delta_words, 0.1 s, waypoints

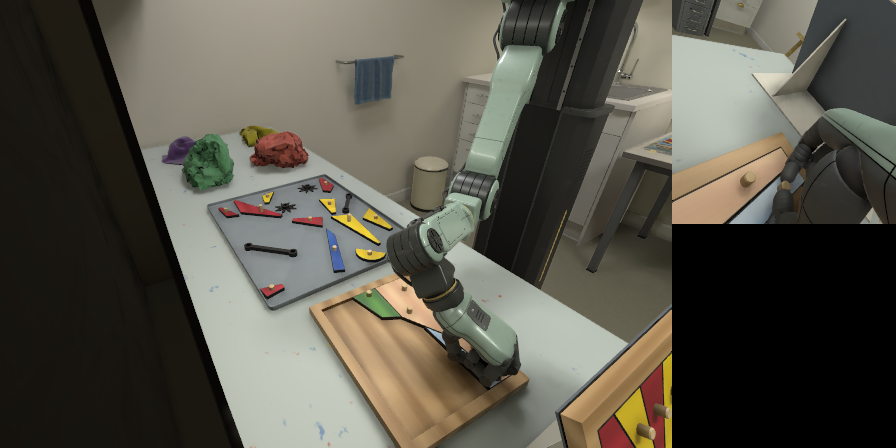R 239 546 384, 4 100 -2, 84 -4 -55, 2, tips 22 40 128, 24 69 130, 8 54 76, -13 51 67. Base. Camera 566, -1 53 85, 100 2 0

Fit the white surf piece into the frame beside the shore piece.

R right 1 up 9 open 9t500494500i499508500m500499507r500499506 B500500500
